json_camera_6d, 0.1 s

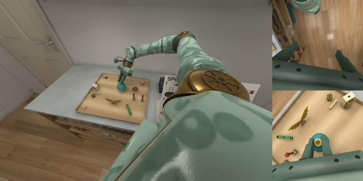R -113 -66 651, -42 81 40, -62 -58 52, 21. L -383 249 78, 0 67 74, -57 61 -55, 110. Base. Head -55 48. Camera 550, 0 -67 -74
{"right": {"position": [-0.113, -0.066, 0.651], "rotation": [-0.658, 0.028, -0.753, -0.624, -0.579, 0.524], "gripper": 0.021}, "left": {"position": [-0.383, 0.249, 0.078], "rotation": [0.819, 0.426, -0.385, -0.574, 0.609, -0.547], "gripper": 0.110}, "base": [0.000, 0.000, 0.000], "head": [-0.959, 0.839]}

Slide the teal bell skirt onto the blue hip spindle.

{"right": {"position": [-0.071, -0.085, 0.647], "rotation": [-0.709, -0.026, -0.705, -0.539, -0.624, 0.565], "gripper": 0.015}, "left": {"position": [-0.383, 0.249, 0.078], "rotation": [0.819, 0.426, -0.385, -0.574, 0.609, -0.547], "gripper": 0.110}, "base": [0.000, 0.000, 0.000], "head": [-0.959, 0.839]}
